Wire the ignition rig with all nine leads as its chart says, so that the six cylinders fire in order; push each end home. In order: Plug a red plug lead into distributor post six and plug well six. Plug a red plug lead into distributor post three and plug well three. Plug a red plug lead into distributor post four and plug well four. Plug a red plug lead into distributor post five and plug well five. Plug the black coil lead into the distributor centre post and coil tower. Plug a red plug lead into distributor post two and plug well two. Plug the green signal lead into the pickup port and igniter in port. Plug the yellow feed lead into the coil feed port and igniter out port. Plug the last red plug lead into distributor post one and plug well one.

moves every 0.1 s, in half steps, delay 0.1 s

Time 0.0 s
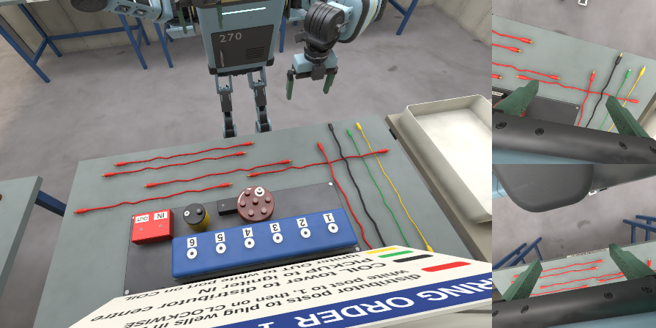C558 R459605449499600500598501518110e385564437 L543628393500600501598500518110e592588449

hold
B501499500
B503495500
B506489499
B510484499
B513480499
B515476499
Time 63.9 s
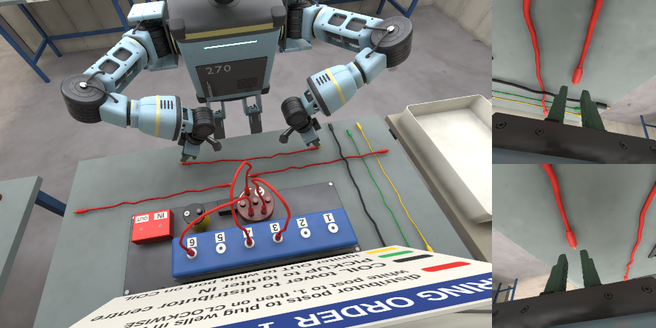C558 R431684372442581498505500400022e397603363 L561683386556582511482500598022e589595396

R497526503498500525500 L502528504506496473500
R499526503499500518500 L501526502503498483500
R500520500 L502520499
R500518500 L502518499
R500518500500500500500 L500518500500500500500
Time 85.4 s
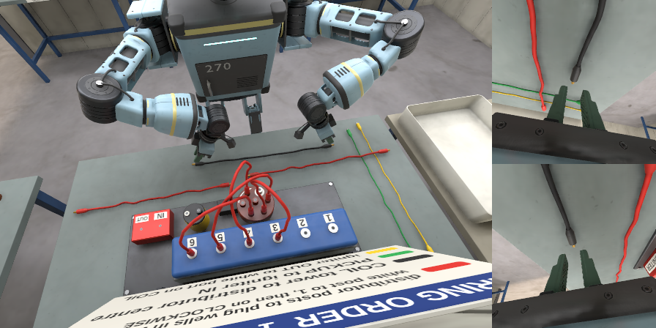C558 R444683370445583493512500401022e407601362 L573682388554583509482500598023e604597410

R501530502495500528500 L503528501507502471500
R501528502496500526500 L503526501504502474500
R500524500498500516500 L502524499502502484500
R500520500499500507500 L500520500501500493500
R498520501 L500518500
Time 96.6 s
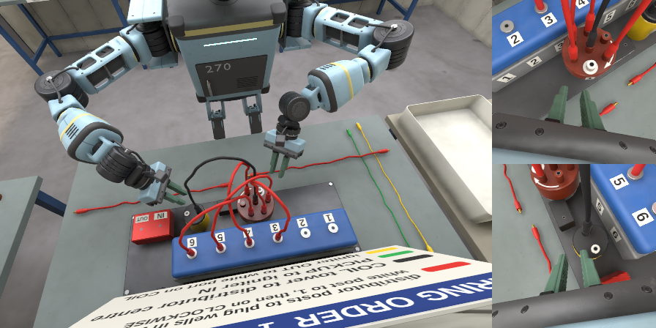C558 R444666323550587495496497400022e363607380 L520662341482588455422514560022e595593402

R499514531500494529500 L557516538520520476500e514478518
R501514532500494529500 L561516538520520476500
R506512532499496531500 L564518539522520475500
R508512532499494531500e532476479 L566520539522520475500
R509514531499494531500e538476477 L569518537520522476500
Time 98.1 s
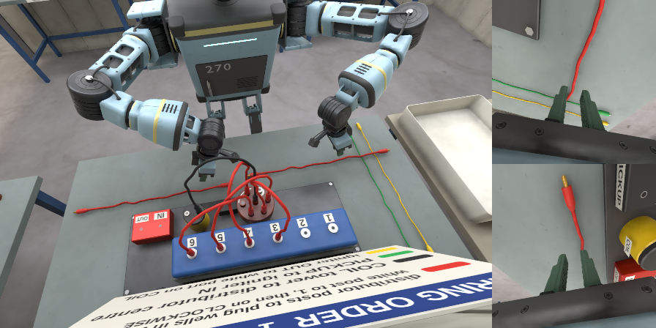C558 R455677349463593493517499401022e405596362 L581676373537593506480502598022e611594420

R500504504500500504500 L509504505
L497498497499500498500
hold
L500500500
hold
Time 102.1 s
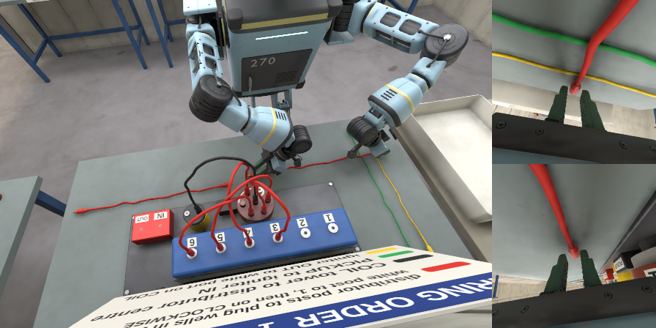C558 R498690357431571486519500402022e472608368 L627689380569571513481500598022e638604408

R500510500 L500512500
hold
hold
R500504500500500500478 L500504500500500500478
hold
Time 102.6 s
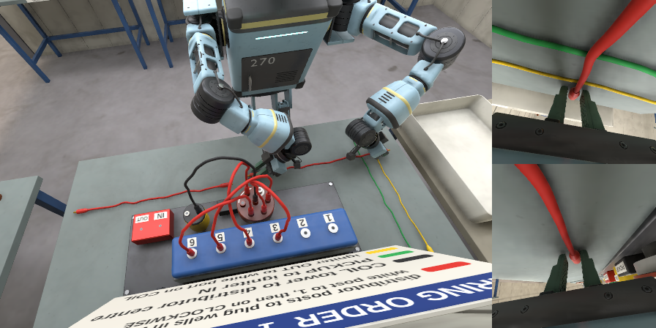C558 R498692357431571486519500402021e472609368 L627691380570570514480500598022e637605408

hold
hold
hold
hold
R505470496502500486500 L495470494496502515500
R509440496503500472500 L489440490493502527500
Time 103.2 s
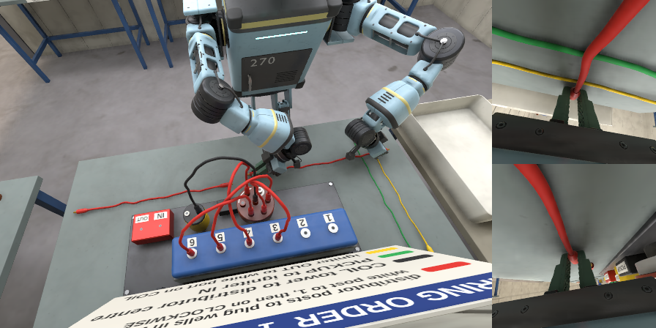C558 R498691358431571487519500402014e470607368 L626691381569571514480499598014e639603409

R508428499505502467500 L483430492491500535500e545446552
R505442502507502466500 L479442496491498535500
R502450495506502464500 L477450493492498536500
R501456493507502462500 L478456490494500536500
R499458494507504462500 L475460489492500536500
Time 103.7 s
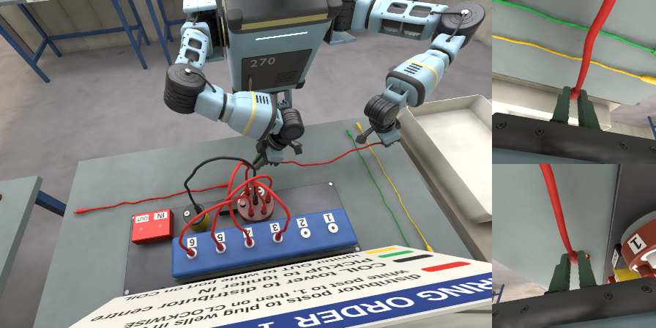C558 R500675357457590491517499402014e449596368 L621674378542590508480501598014e650594423

R499458494507504462500e421480516 L473460488492498536500
R495460489507504462500 L464462483493498538500
R490466483505504463500 L454466477491496539500
R483474477505504463500 L440472470490496537500
R479476472505504463500 L431476463491496535500
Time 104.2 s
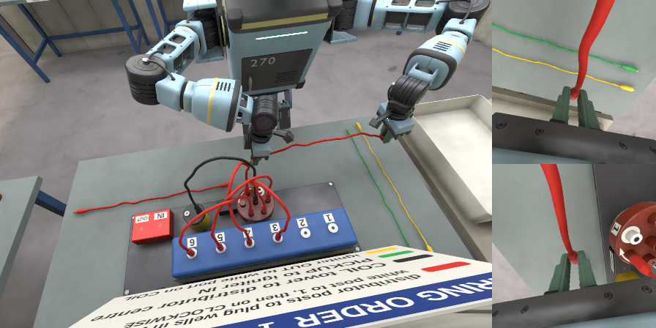C558 R498665353492600498513499401014e426594374 L611664373508600501478501597014e655593430

R475478469505506463500 L425480459492496536500e490500483
R474478468503506463500 L422480458490496537500
R476478467503508463500 L421478456490494535500
R477480469502510466500 L421480452489490534500
R481482471499514470500 L422480443487486530500
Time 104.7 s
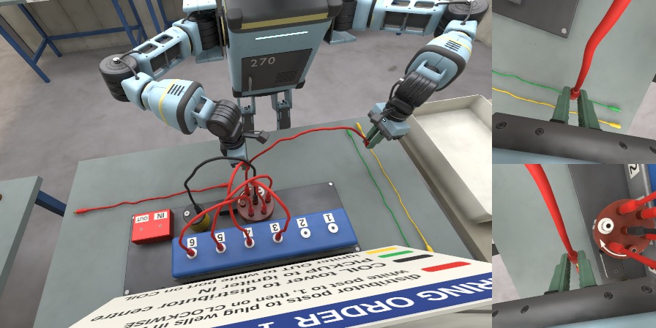C558 R491658345527596501506499400014e408599384 L590658362475596492472501596014e651595424

R484484474498520472500 L422480434487482525500e475502463
R487486475496526476500 L423482425487476521500e463498453
R489490474495530478500 L422484419488472518500e457500449
R490490474495530480500 L421486417488472516500e449498446
R488490473494528483500 L423490416490472516500
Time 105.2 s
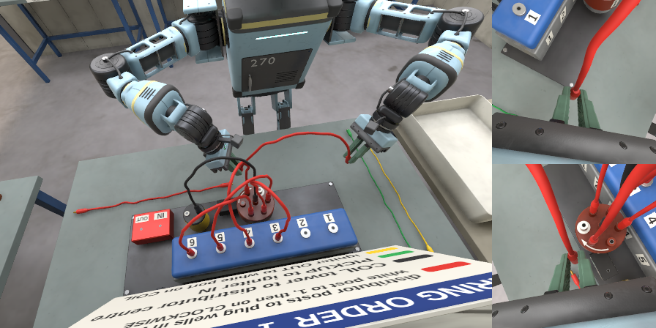C558 R487655338548587489483496402014e399603391 L568653342459587474452503588014e640595411

R488488473494528483500 L427488415487470515500
R488492473496530482500 L426490413487470515500
R491492475496530482500 L428490412487472515500
R492492477494530481500 L429488411488470516500
R496492482494530481500 L431486410488468516500e419500455
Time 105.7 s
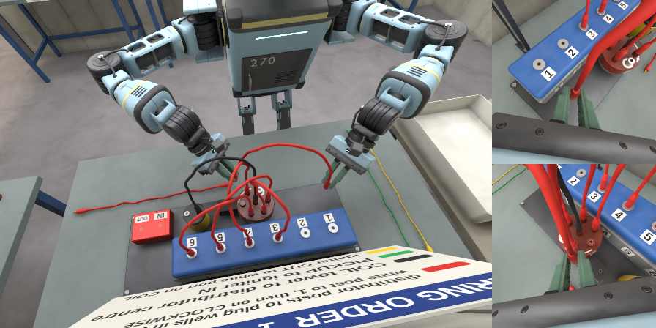C558 R485652330556577470456497410014e394604397 L547650318456577454430503571014e622597397

R497494488494528483500 L438486416489470514500e419500462
R499498494497518488500e493498510 L463490447491482509500e448500477
R499498498 Le484500494
hold
R501502502501500502500
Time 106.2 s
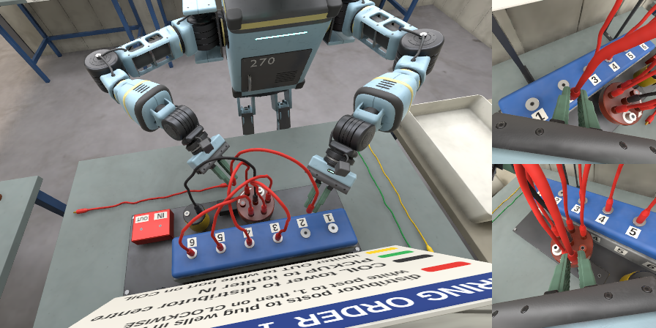C558 R484651328558570458441500419014e392605399 L537647304458570442419500558014e610597392

R500502500
hold
R501502497 L500502496
R509508481 L501510478502500499500
R516518462 L499518459504500498500
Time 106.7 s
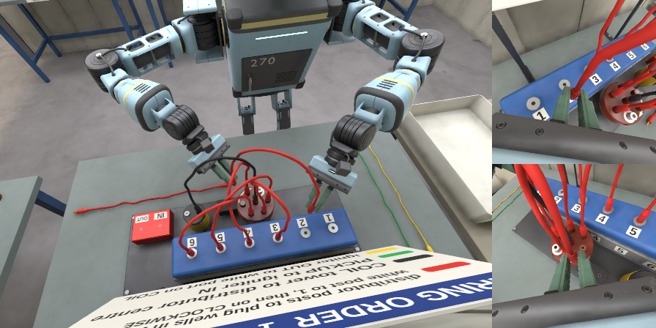C558 R484651328557570458441500419014e393605398 L537647303459570442419501559014e609598392

R522524455 L494524452
R525526463 L487528457
R519528478 L489528474
R507528492 L495526489
R502516499 L498516496
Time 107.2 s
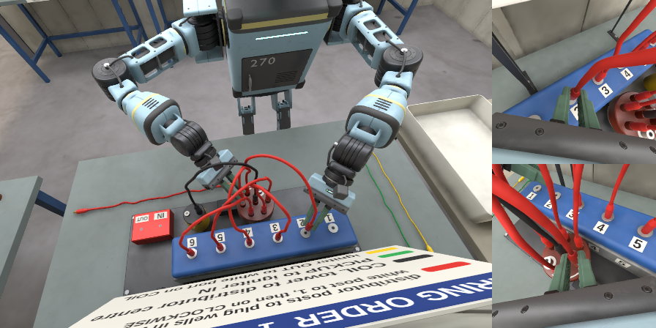C558 R489658319557571458441500419014e400608391 L535655293459571443419500559014e599606389

hold
hold
hold
R500504500 L503504501
R500510500 L503510501
R500516500501500502500 L501514502503500501500
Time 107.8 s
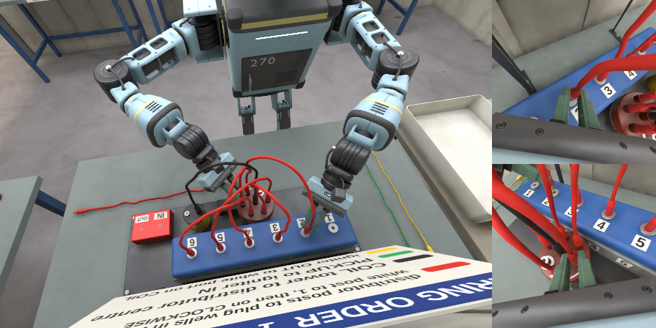C558 R490660319557570458441500419014e400609391 L535657293459571443419501558014e598607389

R499518498 L500518500
R501522497501500502500 L499522498502500499500
R501528497503500503500 L497528499503500497500
R501534497503500503500 L497532499
R501540497503500503500e509504491 L499538498504500498500
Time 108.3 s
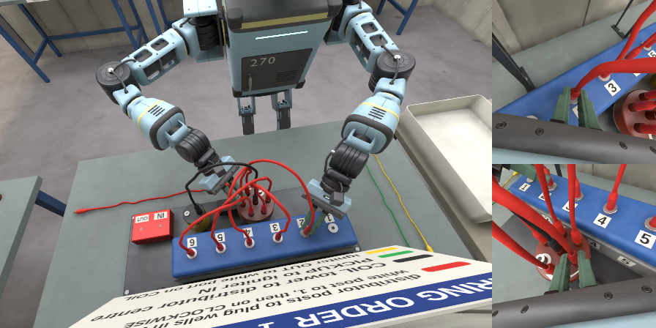C558 R490664319557571459441500419014e401610390 L535661293460572443419500558014e596609389

R501536497504500505500e507502492 L499536498
hold
hold
hold
R499516498503500503500 L500516500504500498500
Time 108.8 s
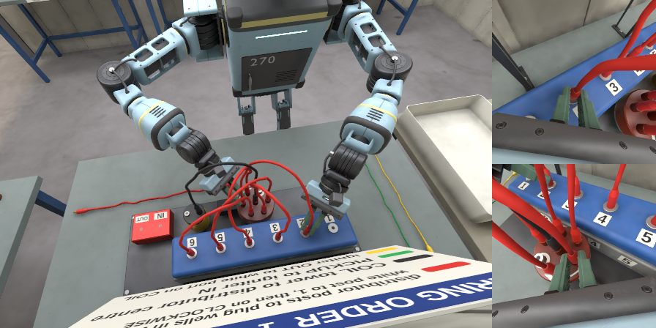C558 R490665319557571458441499419014e401610390 L535662293459571443419500558014e596610389

R499504498502500499500 L500502500502500499500
R499498498 L500498500
L500496500500502500500
hold
hold
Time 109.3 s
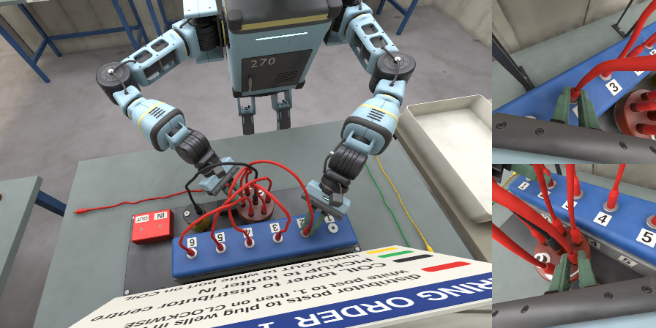C558 R490665319557571459441500419014e400610390 L535662293459571443419500559014e598610389

R500498500500500500510 L500496500500500500510
R500498500500500500508 L500496500500498500508
hold
R500502500 L501504502500500500500
R496500502 L504502505500500500504
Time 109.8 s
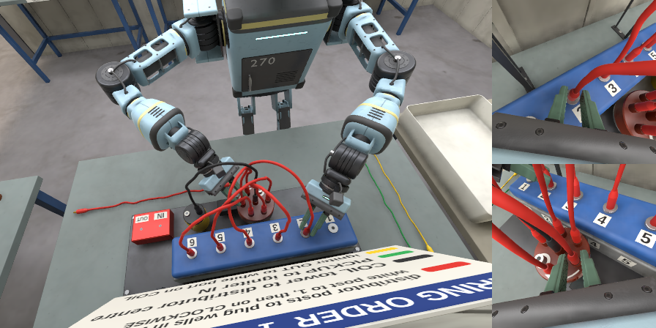C558 R490665319557571459441500419022e400610390 L535661293459571443419500558022e598609389

R481494515500498504500 L522490525502498499500
R463488530501496508500 L541474547506496499500
R463488534502490514497 L552462558510490498500
R470496531505486522500 L557460560515486495500e562442525
R477506526509484529500 L563460557520484495500e557442529
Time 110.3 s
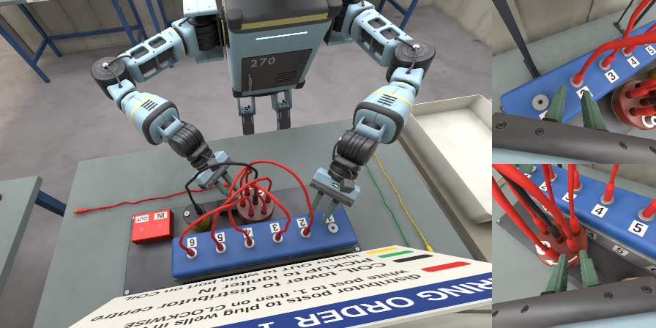C558 R483662325553576462446496416019e396607395 L544654303463575445416498554026e613598393

R479508522508482532500 L566458558523480496500
R481508522508482533500 L566456560522480495500
R481506522508482532500 L566454560522480495500
R479506522507482530500e514478487 L571458560522480495500
R477506521507484530500 L575462560520482495500
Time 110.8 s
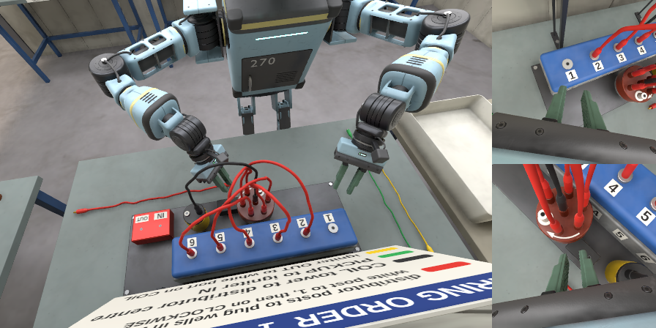C558 R477664331533591476463489408019e399602392 L562642319476586454407493536026e627585403

R479504521505486526500 L582464560518484496500
R477504521506488524500 L589468561516486497500
R474502520505488522500 L591470560516488497500e553480555
R474502520505488522500 L591472560516488497500
R474502520505488520500 L593478561515488495500
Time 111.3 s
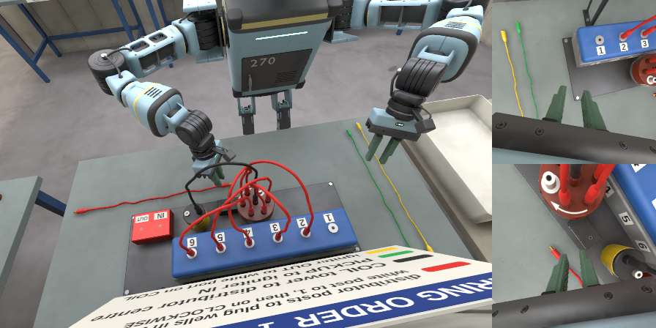C558 R470665337514598484478487403019e401599390 L586633336484592465403492522026e642580418

R473502519505490520500 L594484563514488496500
R472502515505490520500 L595492560514488496500
R472502515506490517500 L595498560514488496500e539504563
R472502515506490517500 L595504560512490497500
R470502516504490518500 L593506561512490497500
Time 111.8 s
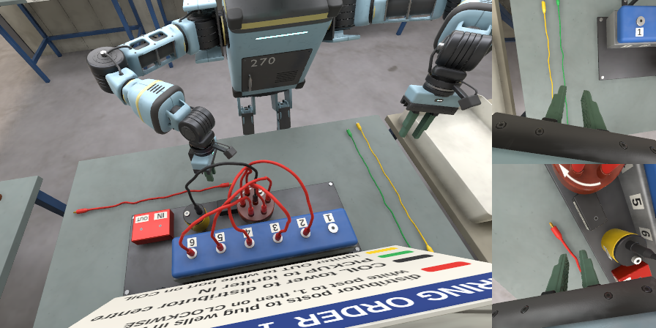C558 R462665341497599489490489401019e401598390 L612630353491596475401493510026e655582435

R471500513503490516500 L591514562512490497500
R470502511505492515500 L590524565512490497500
R471502509505492515500 L586530564510490498500
R470502507503492516500e501490502 L584536565510490498500e520528563
R470502507502492514500 L582540566512490497500
